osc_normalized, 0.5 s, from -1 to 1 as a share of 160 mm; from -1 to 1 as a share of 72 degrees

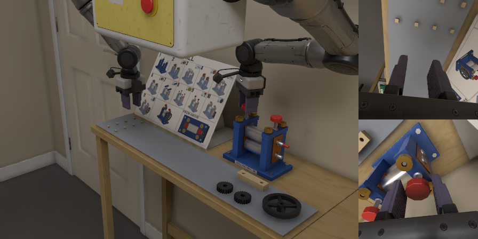R 406 83 185, 0 0 -100, 46 89 0, 42. L 238 478 118, 0 0 -100, 100 -1 0, 34. Base. Camera -568 -680 668, 61 68 -40, 75 -67 1

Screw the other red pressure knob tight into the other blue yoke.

[-0.002, 0.001, 0.003, -0.003, 0.000, -0.140, 0.42, 0.000, 0.000, 0.000, 0.000, 0.000, 0.000, 0.27, 0.000, 0.000, 0.000]
